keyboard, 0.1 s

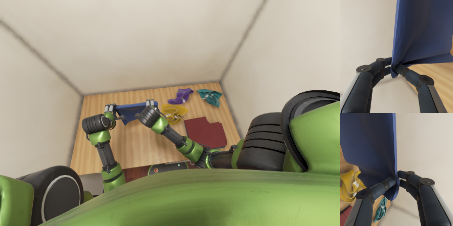R -111 651 379, -14 47 87, -8 -88 46, 1, tips 0 -8 142, 12 10 146, -12 10 148. L -330 652 344, -13 47 87, 8 88 -47, 1, tips 0 4 142, 12 -13 147, -12 -15 147. Base. Head -12 64. Camera 1821, 1 90 44, 100 -1 0

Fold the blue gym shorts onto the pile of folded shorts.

R> d1 x1 L> d1 x1 B -14 -21 -0.2
